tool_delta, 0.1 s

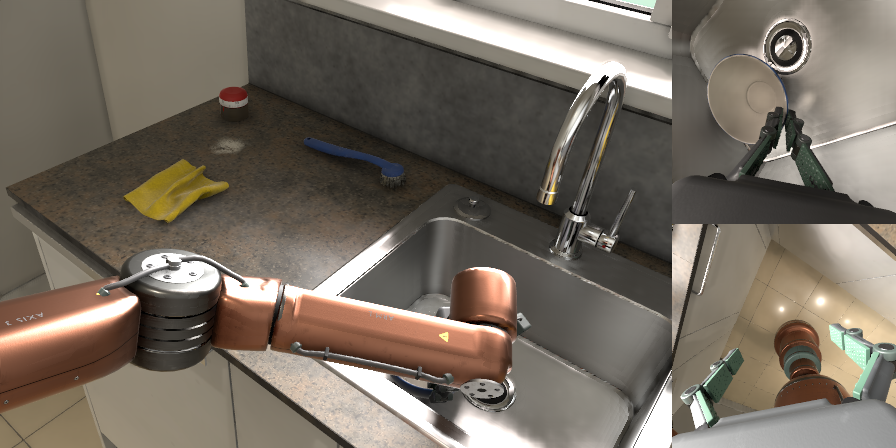R 66 430 17, 0 100 0, 9 0 -100, 138. L 184 772 606, -3 96 29, 8 30 -95, 7. Camera 1580, 2 61 79, 100 -4 0

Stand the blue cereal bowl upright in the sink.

R500500500 L500500501500500500533
